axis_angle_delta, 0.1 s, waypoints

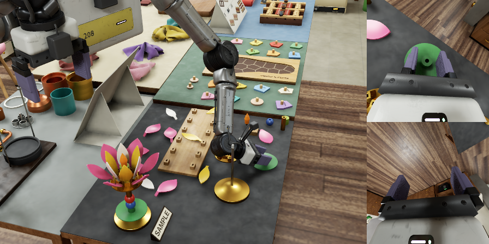R 470 -391 649, 0 0 -100, 0 100 0, 94. L 459 333 32, 50 73 -47, 82 -57 -1, 42. Base. Camera 1073 -701 975, -58 60 -55, 74 68 -5

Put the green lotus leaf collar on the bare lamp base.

right position: 0.0 0.0 0.0
left position: 0.0 0.0 0.0; rotation: -0.57 -0.49 -0.66 0.7; gripper: 1.5
base: 0.0 0.0 0.0
